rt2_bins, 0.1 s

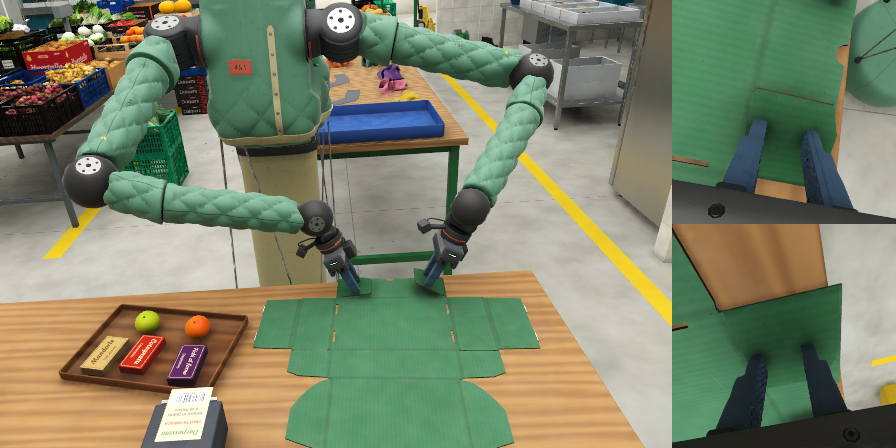R 563 239 24, 3 42 -91, -100 8 0, 30. L 578 423 41, -4 -42 -91, -100 9 0, 30. Base. Camera 1626 213 778, -88 -1 -48, 2 100 -6

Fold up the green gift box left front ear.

0 128 128 128 128 128 128 185 128 126 123 128 128 128 185 128 128 128
